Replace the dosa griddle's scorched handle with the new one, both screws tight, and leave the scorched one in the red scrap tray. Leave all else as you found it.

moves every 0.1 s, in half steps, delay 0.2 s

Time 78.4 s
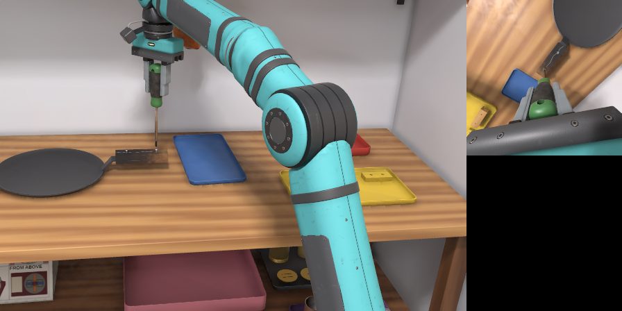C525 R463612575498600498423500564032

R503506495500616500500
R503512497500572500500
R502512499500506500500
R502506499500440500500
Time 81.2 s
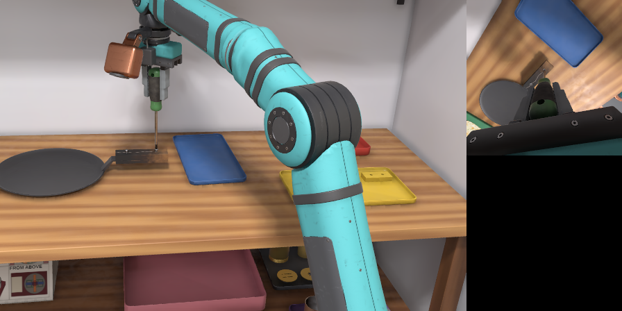C525 R462614574500600503598501480032

R501500497500458500500
R501500497
hold
hold
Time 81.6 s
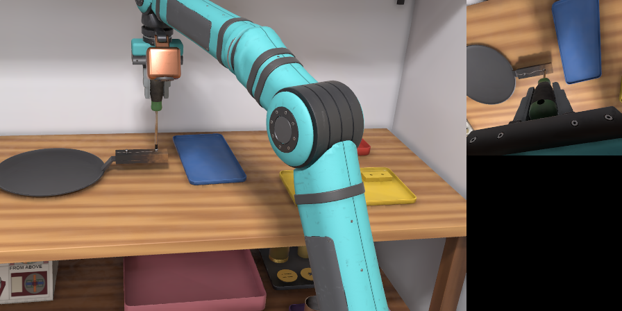C525 R463614574499600502597501525032

hold
R501486497500506500500
R508476497501516497500
R531474492503544495500
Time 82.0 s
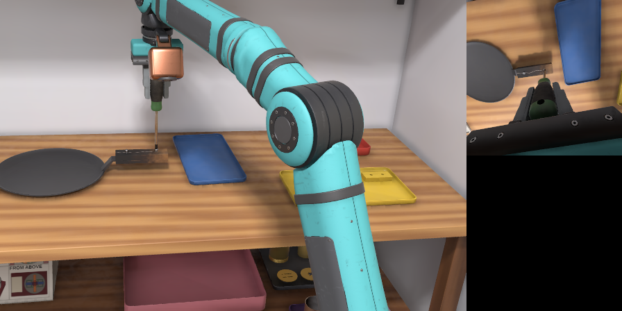C525 R463614574499600502597501526032

R563478487504574492500
R595488481507606489500
R617492477509626489500
R627498476515638487500
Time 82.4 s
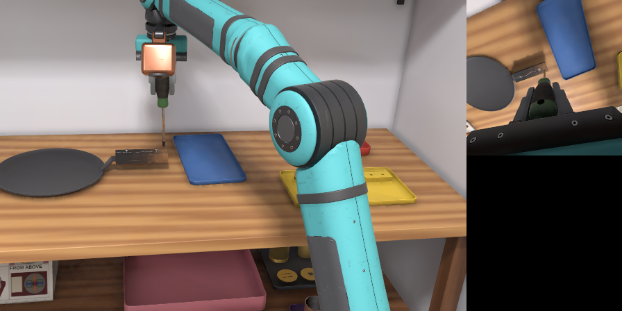C525 R470611573504600504600497492032

R633498474519642487500
R633498474523644488500
R633500474528644489500
R632500472532642489500
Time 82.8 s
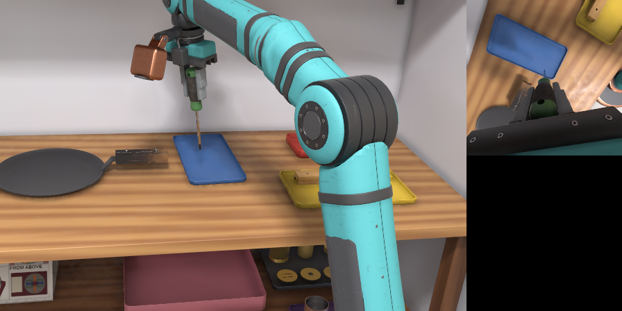C525 R491611569515599506564495424032

R632502472534642489500
R632502472539640489500
R632504472543640490500
R630504473549638490500
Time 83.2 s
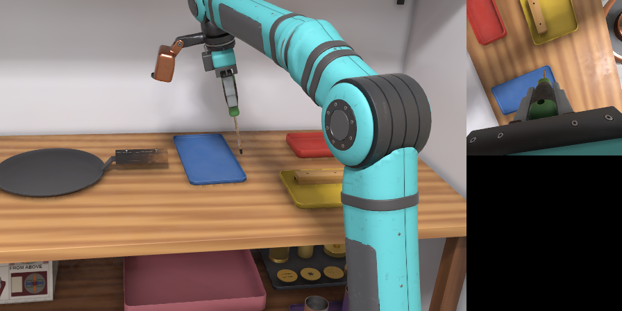C525 R514612565528596507480512403032

R630504473554636490500
R630506473558634491500
R630508473560632490500
R630508473564630491500
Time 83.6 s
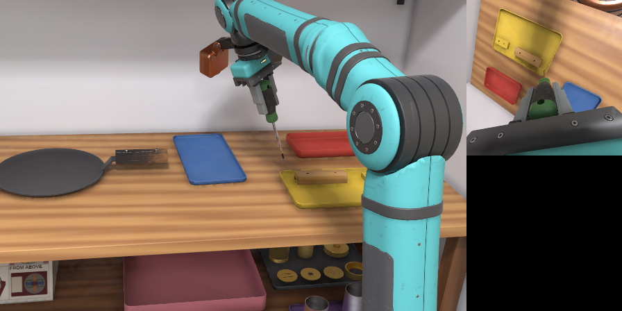C525 R533613561537592508426535442032

R631508475569630492500
R629514476573628492500
R630520477576626493500
R628532478580624494500
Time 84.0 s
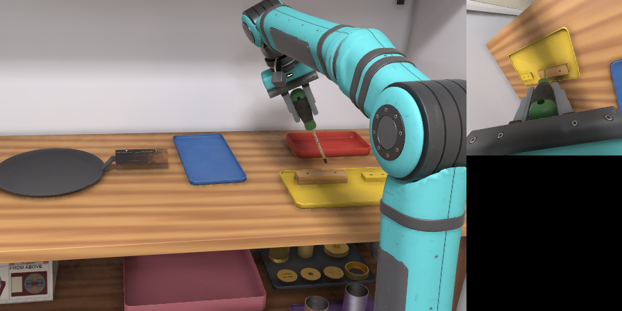C525 R556616557549586510416545530032

R624544479583620495500
R616558480583612495500
R602570483575598496500
R565576487554570497500
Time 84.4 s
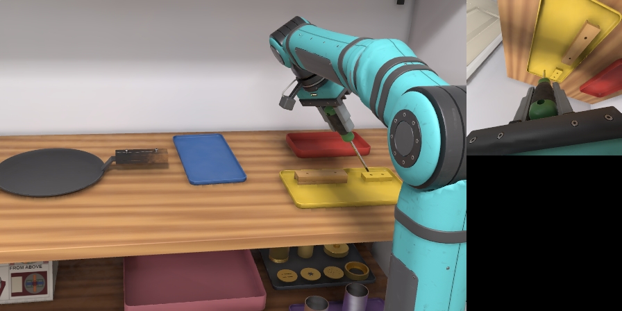C525 R574622554558581512452522585032

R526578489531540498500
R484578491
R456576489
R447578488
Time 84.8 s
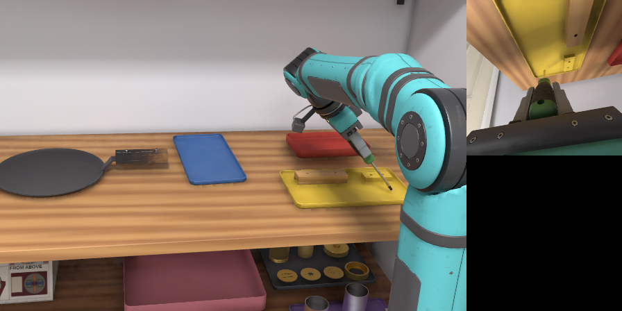C525 R581635552563577512481500598032

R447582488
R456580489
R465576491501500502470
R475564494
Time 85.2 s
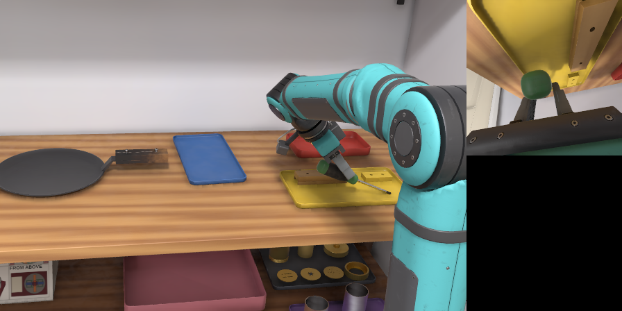C525 R573648551563576512481500598030

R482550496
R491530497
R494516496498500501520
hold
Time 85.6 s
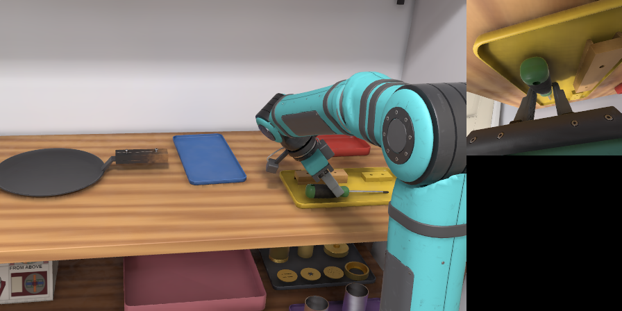C525 R569656550564576513481499598030

R499512498498500501500
hold
hold
hold
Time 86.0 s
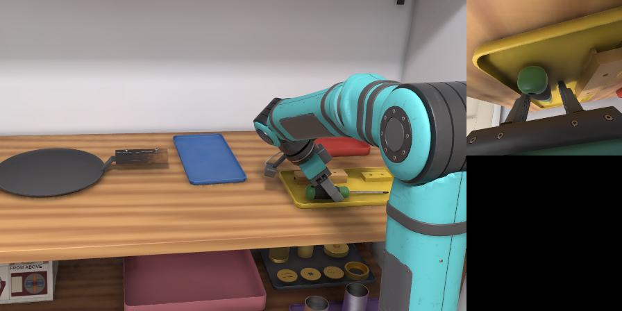C525 R569658550563576512481500598050

hold
R501482497
R496468499497496503500
R470450506482478508500
R441438512463454517500
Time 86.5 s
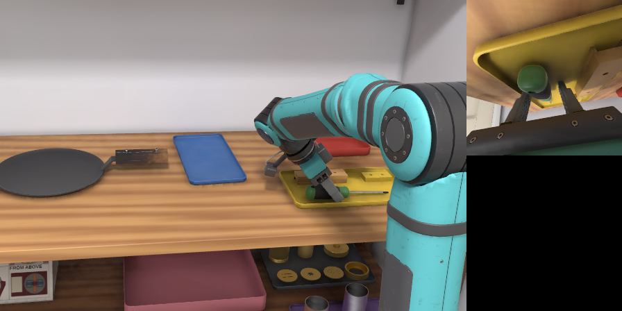C525 R569657550563577512481500598050

R405436519446426527500
R379440524436406534500
R362450528435392539500
R352458531441384543503
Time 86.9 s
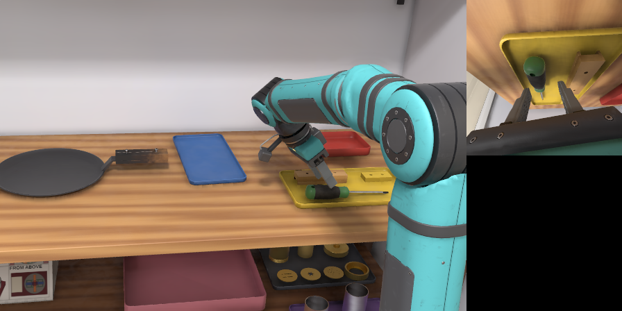C525 R558648552552585510455517588050

R346470531450378544500
R344478532459376548500
R342486532468374549500
R342490532477374552504
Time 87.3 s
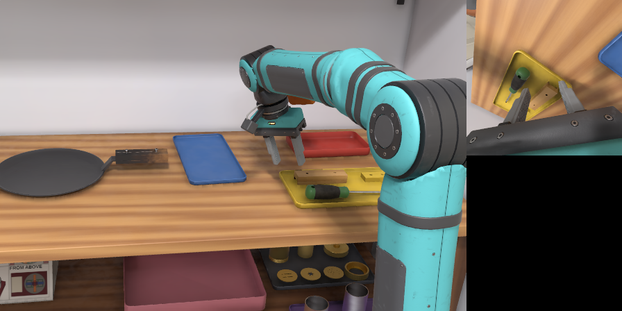C525 R535642557526596505409523535053

R341492530486374553500
R341492530495374554500
R342492532504374556500
R343490534513376559503
